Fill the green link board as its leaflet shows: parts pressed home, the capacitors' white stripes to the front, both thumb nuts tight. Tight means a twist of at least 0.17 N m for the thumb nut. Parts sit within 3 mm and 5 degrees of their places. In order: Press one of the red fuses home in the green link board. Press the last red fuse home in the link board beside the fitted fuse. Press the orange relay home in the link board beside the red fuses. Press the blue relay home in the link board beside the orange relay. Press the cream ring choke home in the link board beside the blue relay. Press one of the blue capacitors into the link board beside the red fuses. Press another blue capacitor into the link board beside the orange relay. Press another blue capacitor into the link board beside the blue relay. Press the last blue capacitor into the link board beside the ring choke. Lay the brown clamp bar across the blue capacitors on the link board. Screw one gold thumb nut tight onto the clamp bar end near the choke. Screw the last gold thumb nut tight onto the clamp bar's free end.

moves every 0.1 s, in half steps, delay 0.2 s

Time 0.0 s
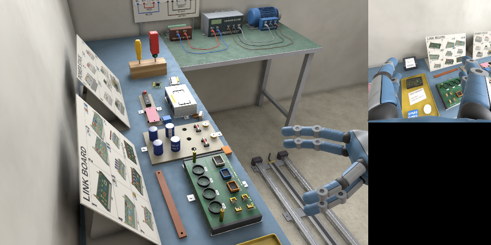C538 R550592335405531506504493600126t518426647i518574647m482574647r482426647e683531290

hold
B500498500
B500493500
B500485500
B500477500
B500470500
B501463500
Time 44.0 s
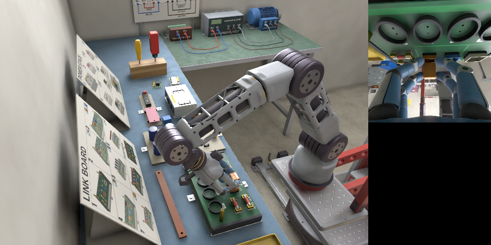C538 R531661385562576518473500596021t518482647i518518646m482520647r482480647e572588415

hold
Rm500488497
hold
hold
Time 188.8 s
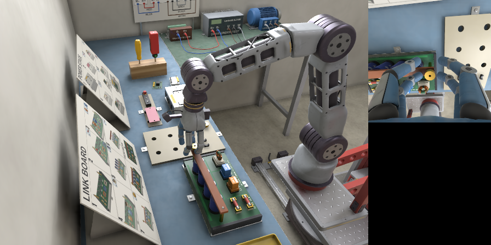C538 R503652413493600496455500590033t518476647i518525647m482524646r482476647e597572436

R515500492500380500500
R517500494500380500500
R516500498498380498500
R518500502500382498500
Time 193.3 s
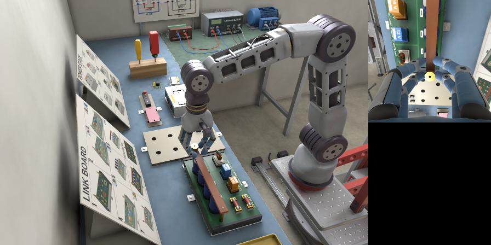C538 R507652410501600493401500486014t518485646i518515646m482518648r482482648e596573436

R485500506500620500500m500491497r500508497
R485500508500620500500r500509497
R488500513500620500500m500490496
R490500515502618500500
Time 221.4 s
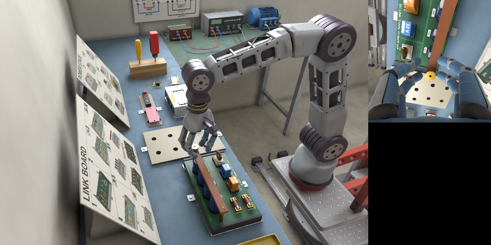C538 R510652412505600494428499431032t518476647i518524647m482524647r482476646e597572436

R506502515500382500500
R502504516500388500500
R500504514500406500500
R497504510500432500500
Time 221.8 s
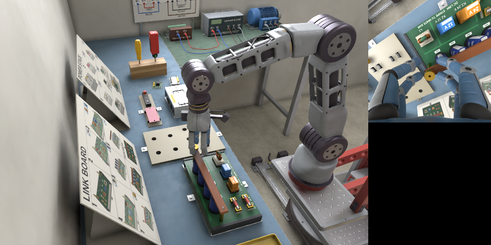C538 R511653415506600500501499400032t518476647i518524647m482524647r482476646e597572436

R497502504500464500500
hold
R500498500502498500500
hold
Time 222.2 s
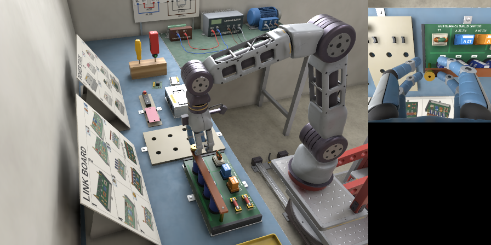C538 R511653416506600502532500405032t518476647i518524647m482524647r482476646e596572436

R500500500500500500500
hold
Rt500501500m500499500
Rt500504500i500496500m500495500r500504500
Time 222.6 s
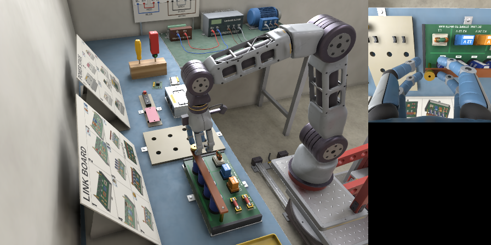C538 R511653416506600502532500405032t518476647i518524647m482524647r482476646e596572436

R500500500500502500500t500508500i500492500m500492500r500507500
R500500500500504500500t500505500i500490500m500494500r500510500
R500500500500506500500t500505500i500495500m500494500r500505500
R500500498500522500500t500501499m500497499r500502499
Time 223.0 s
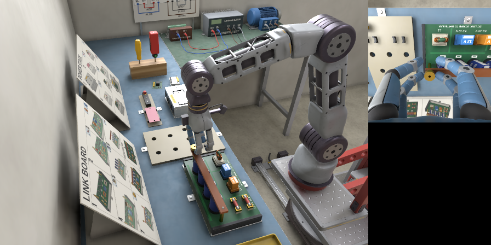C538 R511653416506600502531500405019t518483647i518517647m482519647r482481647e596572436

R503500494500544500500t500513495i500483492m500479491r500519492
R501500490500572500500t500526486i500465478m500461477r500538478
R500500486500596502500t500534476i500455462m500448458r500551460
R496500485500612502500t500526482i500465472m500450462r500548463
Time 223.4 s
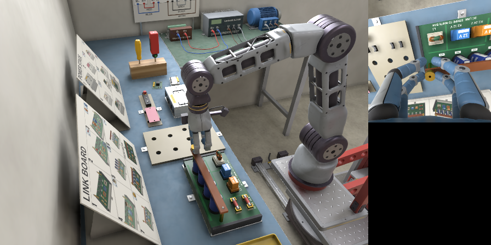C538 R511653415507600500503500400000t518493643i518504641m482517647r482484646e596572436

R494498485500616500500t500519487i500474481m500456471r500542472
R490498487500616500500t500513492i500482489m500463479r500535480
R487498488500616500500t500506496i500490495m500471486r500527487
R485498492500616500500t500500499i500499500m500480492r500518493
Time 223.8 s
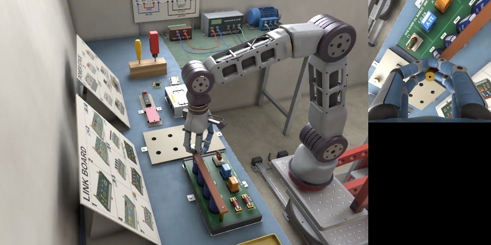C538 R510653412505600496439500421000t518494642i518503640m482516646r482484646e597572436

R484498496500616500500t500493501i500509503m500490496r500508497
R484500498500616500500t500491503i500513505m500495498r500503499
R484500500500616500500t500495502i500508503m500492497r500507498
R483500504500616500500t500515493i500481489m500468484r500530485
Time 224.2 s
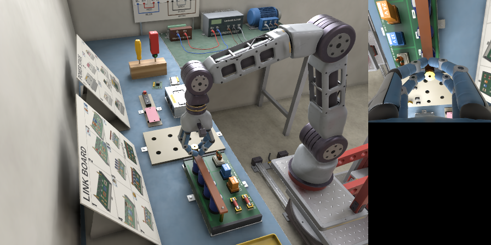C538 R507653411500600493401500489003t518488643i518507642m482518647r482483647e596573436

R485500506500616500500t500531481i500460470m500452466r500548466
R487500510500616500500t500532478i500459465m500448456r500552457
R490498513502616500500t500523484i500469476m500451462r500549463
R492498513502602500500t500517489i500476484m500457471r500543472
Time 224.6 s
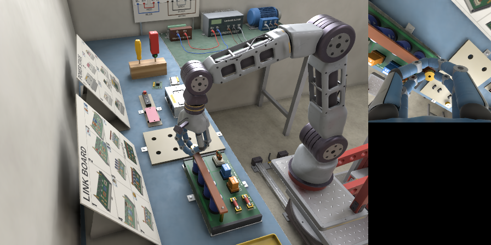C538 R503653412495600494430501571000t518494641i518503639m482516646r482484646e596573436

R497498510500582500500t500511493i500484490m500464479r500536479
R499498508500552500500t500505497i500492496m500471486r500528486
R499498504500524500500t500499500i500501501m500480492r500519492
Rt500492502i500510504m500490496r500510496
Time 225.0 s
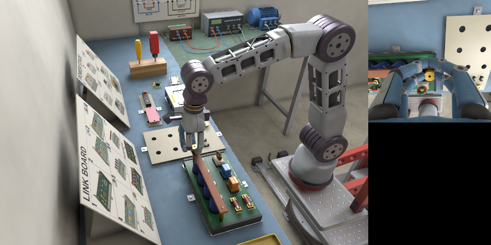C538 R502653414493600498479501598000t518492641i518503639m482516646r482483646e596572436

Rt500489504i500515506m500495499r500505499
R498500498500502500500t500494503i500509504m500492498r500508498
Rt500515493i500481490m500469484r500531485
Rt500532480i500459469m500452465r500548466
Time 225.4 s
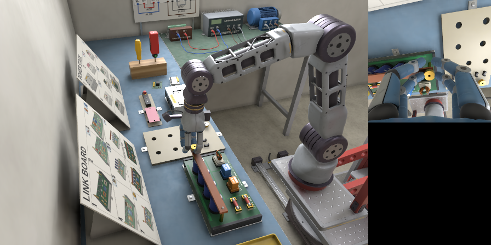C538 R502653414493600498482501598016t518483645i518515645m482518647r482481647e596572436

Rt500532477i500458464m500447455r500553456
R498500500t500522484i500470476m500450461r500549462
R496498501500516502500t500516490i500477485m500457471r500543472
R495498505500540502500t500510494i500485491m500464479r500536480
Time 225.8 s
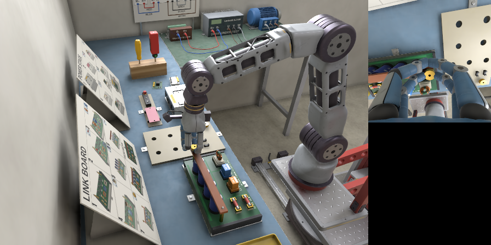C538 R503653414493600498483501598000t518494640i518502638m482516646r482484645e597572436

R495498509500572500500t500504498i500493497m500472486r500528487
R496500514500600500500t500498501i500501501m500481492r500519492
R498500516502616500500t500492503i500511505m500490497r500509497
R506500515502620500500t500489504i500515506m500496499r500504499
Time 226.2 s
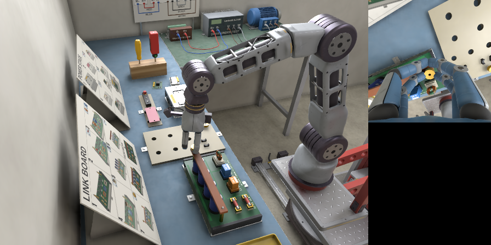C538 R503653416493600501527501596000t518491641i518504639m482516646r482483646e597572436

R509500511500608500500t500501500i500501500m500483493r500517493
R511500508500588500500t500521489i500473483m500461477r500539478
R507500505500558500500t500535477i500456463m500448457r500552458
Rt500526481i500465470m500448456r500552457
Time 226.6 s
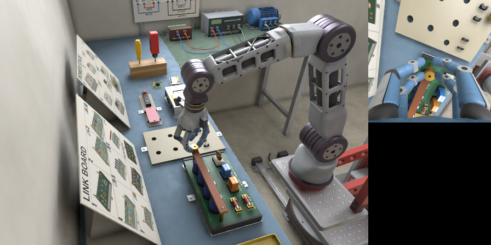C538 R504653419496600505585501553000t518492641i518505639m482516646r482483646e597572436

R500500500500508500500t500519487i500474481m500453466r500546467
Rt500513491i500481488m500460474r500540475
Rt500507496i500489494m500467482r500533483
Rt500501499i500497499m500475488r500524489
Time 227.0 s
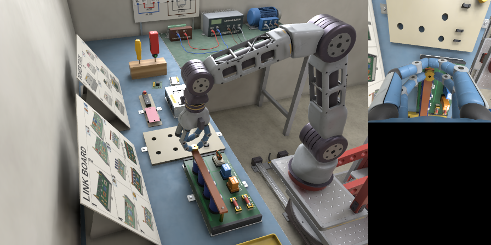C538 R505653419496600506590501543000t518493640i518503638m482516646r482484646e597572436

Rt500498501i500502502m500480492r500520492
R500500500t500493502i500508504m500486494r500514495
Rt500486504i500518506m500497498r500502498
Rt500483505i500522507m500506500r500494500
Rm500507501r500493501
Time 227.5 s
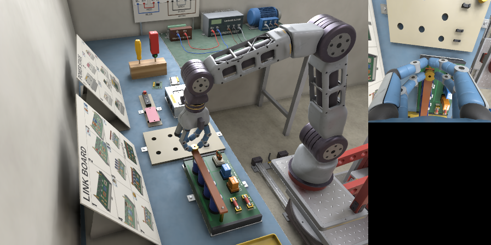C538 R505653419496600506590501543005t518487642i518508641m482517646r482483646e597572436

Rt500495502i500508502m500507501r500494501
Ri500502500m500503500r500497500
Rt500501500i500499500
Rt500502500
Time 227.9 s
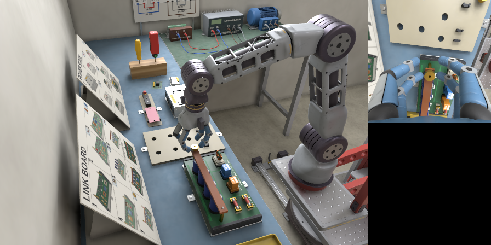C538 R505653419496600506591501542038t518473646i518527647m482524647r482476647e597572436

Rr500501500
Ri500499500
Rt500501500
R500490500500498500500t500499500i500500499m500501500r500498500
R502470502500496500500t500499500
R503462506500486500500t500500501
R508470515502470502500t500501500
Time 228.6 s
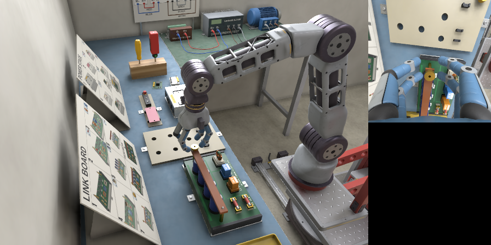C538 R505653419496600506590501543034t518475646i518525647m482524646r482476646e597572436

R513488526504450503500
R518502535505432505500
R519512541508420503500
R521514541508416503500
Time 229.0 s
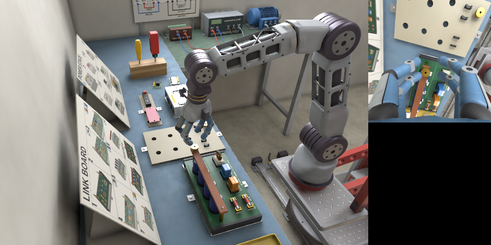C538 R507647423493600506576501564034t518475647i518525646m482525646r482475646e602571438

R521514541510416503500
R521514541512416504500
R521514541514416504500
R521516543514416504500
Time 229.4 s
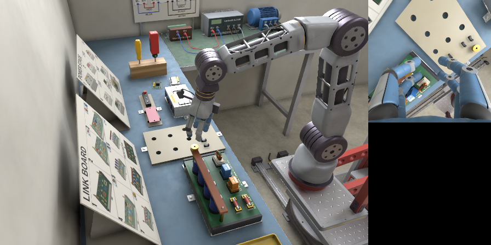C538 R511650431487599507529497596034t518475646i518525646m482525646r482475646e611569441

R522514543516416504500
R521514543518416504500
R521514541518416502500
R521514541520418503500
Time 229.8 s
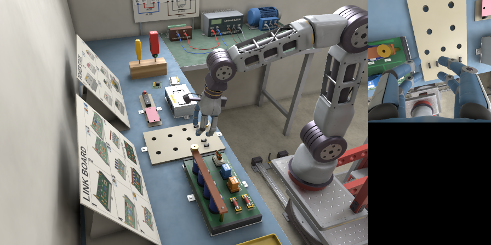C538 R515653440480598507471487595034t518475646i518525646m482525646r482475646e619568443

R521516541522418503500
R523514541524418503500
R522516543524418503500
R521514541526418503500
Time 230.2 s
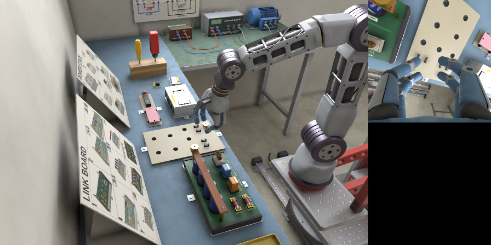C538 R519656448473596508425474561034t518475646i518525646m482525646r482475646e626568443

R521514541528418504500
R521514541530420502500
R521514541530422502500
R519516539530426502500
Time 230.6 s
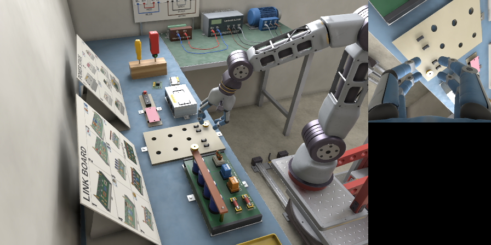C538 R523659457466594508406465506034t518475646i518525646m482525646r482475646e633568443

R518512533526436501500
R513508526520452501500
R508506515512472502500
R503504506506488501500
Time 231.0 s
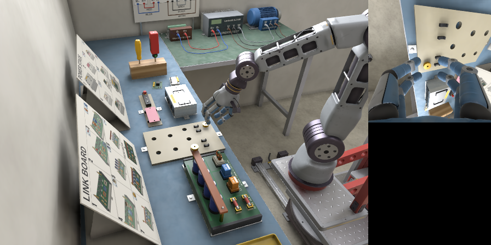C538 R527662464460591509416468456034t518475646i518525646m482525646r482475646e636568442

hold
hold
hold
R498502502499500494500
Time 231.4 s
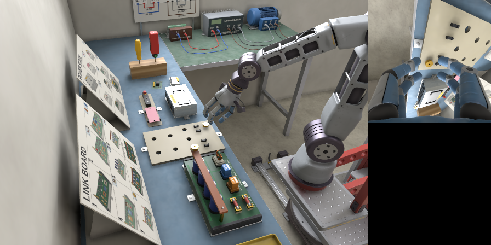C538 R527662465459591509421470447034t518475646i518525646m482525646r482475646e637568441

R494506503496498485500
R487512504491498475500
R483516504488500466500
R479520505487500460500
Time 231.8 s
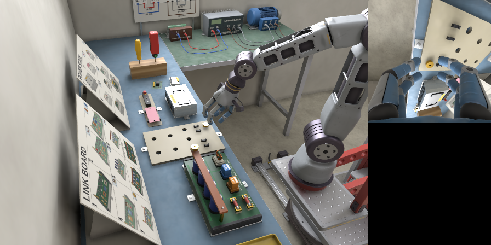C538 R526663466468594506419476447034t518475646i518525646m482525646r482475646e631568443

R479522505487498458500
R481522504489498464500
R486522502490500470500
R492528503494500483500
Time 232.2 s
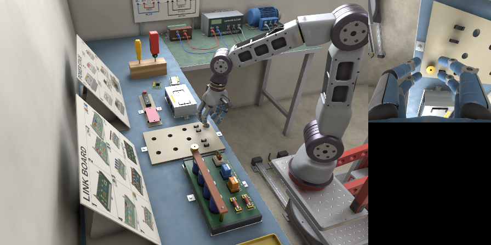C538 R523667466492600498415492448034t518475646i518525646m482525646r482475646e615568446

R496534501497500492500
R500524500
hold
hold
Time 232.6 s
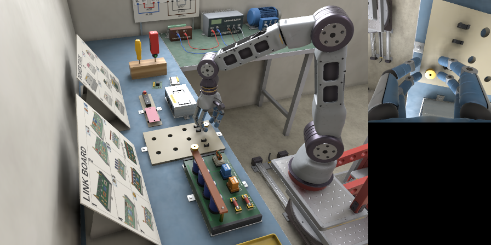C538 R522673466503600494414500448034t518475646i518525646m482525646r482475646e603571449

hold
Rt500503500i500498500m500497500r500503500
Rt500505500i500494500m500495500r500506500
Ri500491500r500509500
Rt500505500i500496500m500495500r500504500
Rt500505500i500496500m500495500r500504500
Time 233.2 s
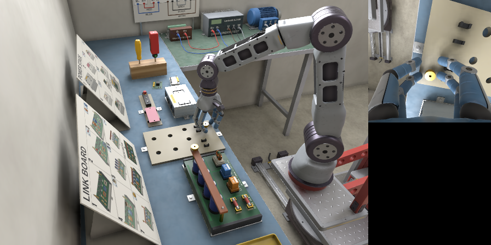C538 R522673466503600494414499448029t518478646i518523646m482522646r482477646e603571450

Rt501500500i500500501m500499500r500501500
Rt500506497i500489496m500489496r500512496
Rt500517492i500474488m500473487r500528487
Rt500527485i500462476m500460475r500540475
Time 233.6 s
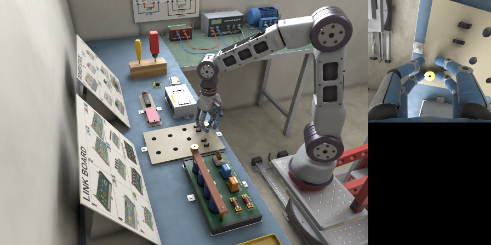C538 R522673466503600494414499448019t519483646i518518646m482519647r482482647e603571450

Rt500522487i500470479m500458473r500542472
R500488500t500513492i500482488m500465480r500535479
R500468500t500507496i500491495m500473487r500527487
R499440496500496500500t500500499i500499500m500482493r500518493
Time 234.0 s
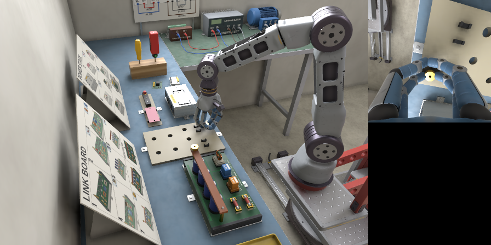C538 R522673466503600494414499448000t519493642i518502640m482517645r482484645e603571450

R499416490500490500500t500493502i500509503m500492497r500508497
R500410470500474502500t500489503i500514505m500498499r500502499
R499426443499452504500t500492503m500497499
R498454421499432504500t500507497i500491496m500481492r500519492
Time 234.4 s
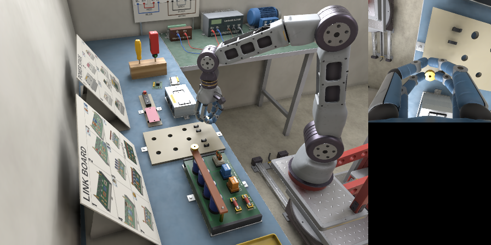C538 R522663465503600494416499446000t519490642i518505641m482518646r482484646e607570448

R500478409501422504500t500522489i500470483m500465481r500535480
R499492403501416504500t500527485i500464476m500458473r500542472
R499498399501414504500t500518490i500476483r500541473
R499498399499414504500t500512493i500484490m500465480r500535480
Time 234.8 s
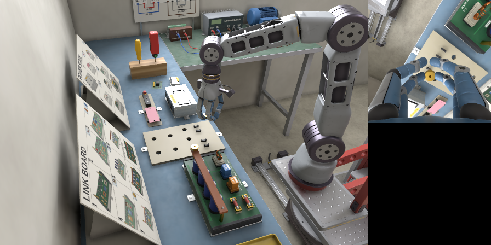C538 R522652451502600496446498416000t519492641i518503640m482517645r482484645e612569445

R501498401499416504500t500505497i500492496m500473487r500527487
R501498401499416504500t500498500i500501501m500482493r500518493
R499498401502416502500t500492503i500510505m500492498r500508498
R499498401502414502500t500489504i500516506m500498500r500502500
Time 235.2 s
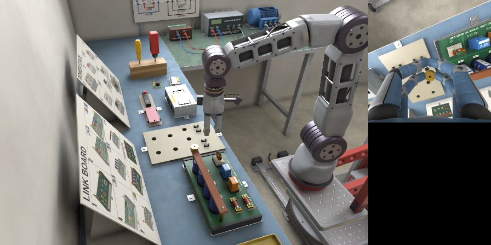C538 R522651429500600499510499401000t519492641i518503640m482517645r482484645e612569441

R499498401502414502500t500497502i500506502m500490497r500510497
R501498401502414502500t500514494i500482490m500472487r500528486
R501498401502416500500t500527485i500465477m500459474r500542473
R501498401502416500500t500522487i500470480m500458473r500542472
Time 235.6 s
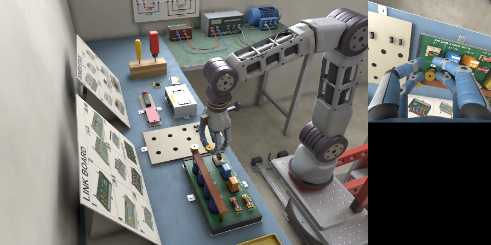C538 R522651411499600501559501419016t519483645i518514644m482518646r482483646e610569438

R499498401502414500500t500514491i500480487m500461476r500538476
R499498401504414499500t500508495i500489494m500469483r500531483
R499498401504414499500t500502499i500497499m500477490r500522490
R501498403504418499500t500495502i500506503m500487495r500513495
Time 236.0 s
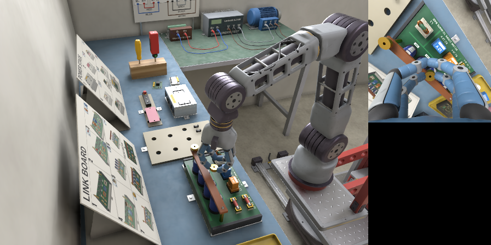C538 R522650391498600502594503467000t519492641i518502638m482517646r482485645e605571432

R500498407504420499500t500489504i500515506m500497499r500503499
R500500421504432499500t500489504i500515506m500498499r500503499
R500498441502448498500t500505498i500494497m500481492r500519492
R499498464500470498500t500522489i500472483m500465480r500535480
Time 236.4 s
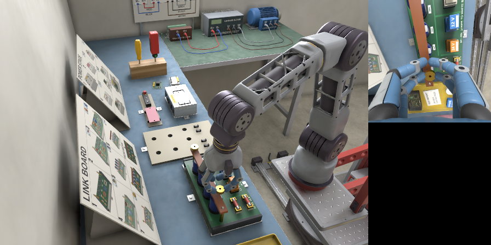C538 R521650369496600505595502531012t519484644i518512643m482518646r482483646e598574420

R498500484500486498500t500527485i500464476m500457473r500542473
Rt500517490i500477484r500541473
Rt500511494i500485492m500465481r500535480
Rt500504498i500494498m500474488r500527487
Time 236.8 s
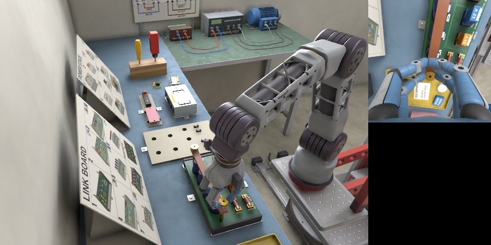C538 R521650363496600506587500549000t519492640i518502638m482517645r482484645e596576418

Rt500498501i500502502m500482494r500518493
Rt500491503i500511505m500492498r500508497
Rt500488504i500516506m500498499r500502499
R502504500500502502500t500499500i500503501m500486494r500513495
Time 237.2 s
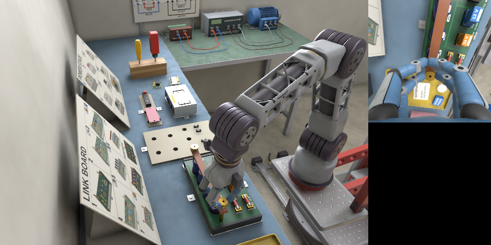C538 R521650363496600506587500549001t519488642i518506641m482518646r482484646e596576418

R502508500t500516492i500479488m500469484r500531484
R502510500t500528485i500464476m500457473r500543472
R500510500t500521489i500472482
R500508500t500513493i500482489m500463478r500537477
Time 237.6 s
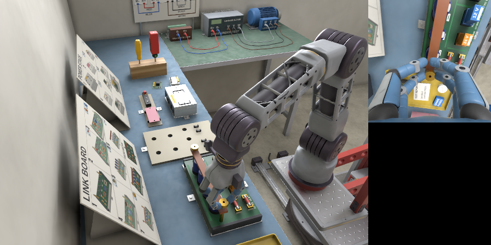C538 R522651363496600506588501548000t519492640i518502638m482517645r482484645e596575418

R500506500498508500500t500506497i500491496m500471486r500529485
R504504503500530500500t500499500i500499500m500480492r500521491
R507500505500558500500t500493503i500508504m500489497r500511496
R514502504500588500500t500488504i500516506m500498499r500502499
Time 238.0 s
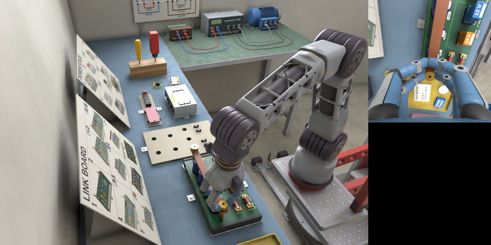C538 R522652363496600505591501541000t519491641i518503639m482517645r482484646e596575418

R516502502500610500500t500492503i500512505m500496499r500505499
R518502498500618500500t500509496i500489494m500478490r500523490
R517502494500620498500t500525488i500468481m500463479r500538478
R515500492500620498500t500526486i500466477m500458473r500542472
